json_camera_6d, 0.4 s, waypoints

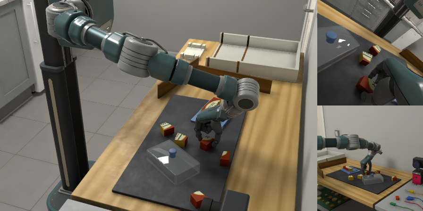R 153 110 1205, 0 86 52, -80 -31 52, 22, tips 15 20 125, 15 71 126, 6 44 74, -10 40 66, -22 39 60. Base. Camera 758, 0 -85 -52
{"arm": {"position": [0.153, 0.110, 1.205], "rotation": [-0.603, 0.413, -0.682, -0.798, -0.308, 0.518], "gripper": 0.022, "thumb": [0.015, 0.020, 0.125], "index": [0.015, 0.071, 0.126], "middle": [0.006, 0.044, 0.074], "ring": [-0.010, 0.040, 0.066], "little": [-0.022, 0.039, 0.060]}, "base": [0.000, 0.000, 0.000]}

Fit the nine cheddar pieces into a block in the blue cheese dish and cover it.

{"arm": {"position": [0.154, 0.112, 1.206], "rotation": [-0.603, 0.414, -0.682, -0.798, -0.307, 0.519], "gripper": 0.001, "thumb": [0.015, 0.026, 0.124], "index": [0.016, 0.061, 0.124], "middle": [0.006, 0.044, 0.074], "ring": [-0.010, 0.040, 0.066], "little": [-0.021, 0.039, 0.060]}, "base": [0.000, 0.000, 0.000]}
